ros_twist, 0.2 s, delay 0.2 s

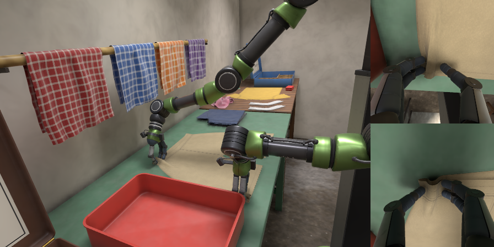R 634 -420 19, 0 -1 -100, -59 -80 1, 32, tips 0 -23 146, 12 26 147, -12 26 146. L 358 -73 18, 0 0 -100, -59 -80 0, 30, tips 0 24 145, 12 -22 147, -12 -22 147. Base. Camera 608 556 521, -11 -94 -33, -98 15 -10

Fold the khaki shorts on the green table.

right_twist: {linear: {x: -0.011, y: -0.010, z: 0.000}, angular: {x: 0.00, y: 0.00, z: 0.00}}
right_gripper: {position: 0.016}
right_thumb: {thumb_x: 0.000, thumb_y: 0.015, thumb_z: -0.002}
right_index: {index_x: 0.000, index_y: -0.010, index_z: 0.000}
right_middle: {middle_x: 0.000, middle_y: -0.011, middle_z: 0.000}
left_twist: {linear: {x: -0.008, y: -0.012, z: 0.000}, angular: {x: 0.00, y: 0.00, z: 0.00}}
left_gripper: {position: 0.016}
left_thumb: {thumb_x: 0.000, thumb_y: -0.013, thumb_z: 0.000}
left_index: {index_x: 0.000, index_y: 0.013, index_z: 0.000}
left_middle: {middle_x: 0.000, middle_y: 0.014, middle_z: 0.000}
cmd_vel: {linear: {x: 0.000, y: 0.000}, angular: {z: 0.00}}
